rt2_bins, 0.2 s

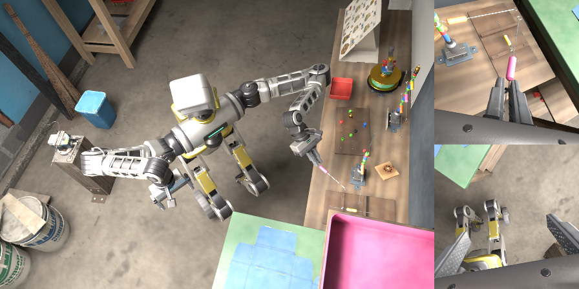R 298 -272 353, 0 0 -100, 0 -100 0, 110. L 440 248 193, 64 6 -76, 9 -100 0, 8. Base. Camera 863 -241 1388, -52 16 -84, 55 82 -19

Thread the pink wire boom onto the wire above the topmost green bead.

0 128 128 128 128 128 128 0 124 143 161 129 127 103 242 128 128 128
